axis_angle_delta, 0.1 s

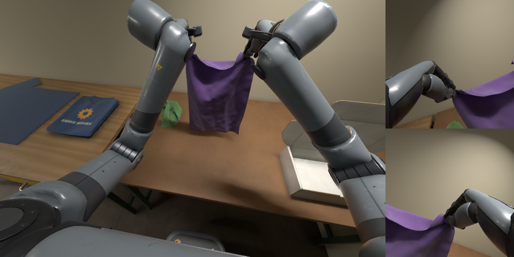R 644 -97 443, 51 22 -83, 86 -12 49, 0, tips 15 43 124, 24 49 124, 6 51 125, -13 48 121. L 640 104 438, 49 -21 -84, -87 -12 -48, 0, tips 17 -37 125, 24 -52 125, 6 -51 126, -13 -47 121. Base. Head 9 49. Camera 127 12 624, 65 10 -75, 15 -99 0

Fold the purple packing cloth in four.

right position: 0.0 0.0 0.0; thumb: 0.6 2.9 -1.4; index: -0.1 -1.7 -0.8; middle: 0.0 -1.0 -0.6; ring: 0.0 0.0 0.0
left position: 0.0 0.0 0.0; gripper: 0.1; thumb: 0.3 -3.3 -1.5; index: -0.1 1.8 -0.8; middle: 0.0 1.1 -0.6; ring: 0.0 0.0 0.0
